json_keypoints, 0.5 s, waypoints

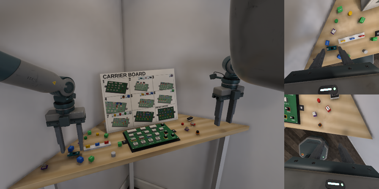R 444 -286 96, 0 0 -100, 1 -100 0, 60. L 569 365 40, 0 0 -100, -13 -99 0, 58. Base. Camera -30 287 449, 89 -33 -32, -35 -94 0
{"right": {"points": [444.1, -285.2, 216.2, 443.7, -245.7, 96.0, 444.1, -325.6, 96.3]}, "left": {"points": [569.0, 365.2, 159.9, 563.7, 326.2, 40.0, 573.4, 403.6, 39.8]}, "base": [0.0, 0.0, 0.000]}

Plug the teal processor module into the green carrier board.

{"right": {"points": [444.8, -285.8, 216.1, 444.0, -245.5, 96.3, 443.9, -325.4, 96.0]}, "left": {"points": [568.8, 364.4, 139.4, 564.1, 325.4, 19.5, 573.1, 402.9, 19.3]}, "base": [0.1, 0.3, -0.001]}
